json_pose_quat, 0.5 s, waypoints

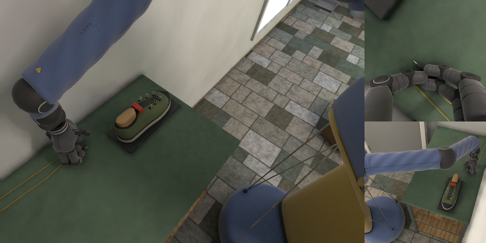R 942 -123 5, 0 1 -100, -11 99 1, 0, tips 0 -7 157, 15 6 159, -15 3 159. Base. Camera 585 218 792, -2 -54 -84, -100 -4 5
{"arm": {"position": [0.942, -0.123, 0.005], "rotation": [0.001, 0.053, -0.999, -0.004], "gripper": 0.000, "thumb": [0.000, -0.007, 0.157], "index": [0.015, 0.006, 0.159], "middle": [-0.015, 0.003, 0.159]}, "base": [0.000, 0.000, 0.000]}

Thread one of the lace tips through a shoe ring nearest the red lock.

{"arm": {"position": [0.942, -0.124, 0.004], "rotation": [0.001, 0.045, -0.999, -0.002], "gripper": 0.011, "thumb": [0.000, -0.017, 0.158], "index": [0.015, 0.016, 0.160], "middle": [-0.015, 0.016, 0.160]}, "base": [0.000, 0.001, -0.001]}
